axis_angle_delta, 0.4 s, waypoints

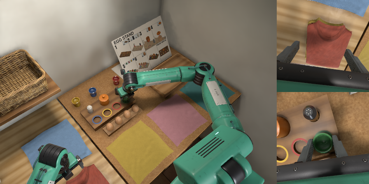R 685 -211 69, 31 -5 -95, -17 -98 0, 45. L 477 280 169, -1 0 -100, 0 -100 0, 110. Base. Camera 90 266 1070, 44 -43 -79, -69 -72 1

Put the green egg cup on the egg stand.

right position: 0.0 0.0 -0.5; rotation: -0.14 -0.96 0.23 0.1; gripper: 3.8
left position: 0.0 0.0 0.0
